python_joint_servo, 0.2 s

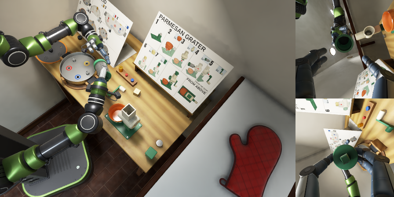R joints -10 -10 111 98 -48 104, 502 38 272, 37 82 -43, -35 -31 -88, 45, tips 0 -30 145, 12 31 146, -12 31 146. L joints 23 10 79 70 -93 -123, 523 161 240, 0 -97 25, 50 -22 -84, 88, tips 0 53 146, 12 -52 147, -12 -52 147. Torso joints 749. Camera 442 -413 961, 25 37 -90, 92 -38 10
right.servo_j([-0.166, -0.167, 1.941, 1.709, -0.834, 1.815])
right.gripper.move(0.045)
right.move_thumb(0.000, -0.030, 0.145)
right.move_index(0.012, 0.031, 0.146)
right.move_middle(-0.012, 0.031, 0.146)
left.servo_j([0.400, 0.167, 1.387, 1.218, -1.616, -2.149])
left.gripper.move(0.088)
left.move_thumb(0.000, 0.053, 0.146)
left.move_index(0.012, -0.052, 0.147)
left.move_middle(-0.012, -0.052, 0.147)
torso.move(0.749)

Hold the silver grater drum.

right.servo_j([-0.191, -0.140, 1.884, 1.794, -0.763, 1.769])
right.gripper.move(0.029)
right.move_thumb(0.000, -0.011, 0.139)
right.move_index(0.012, 0.014, 0.142)
right.move_middle(-0.012, 0.015, 0.142)
left.servo_j([0.401, 0.166, 1.389, 1.219, -1.616, -2.148])
left.move_index(0.012, -0.051, 0.146)
left.move_middle(-0.012, -0.051, 0.147)
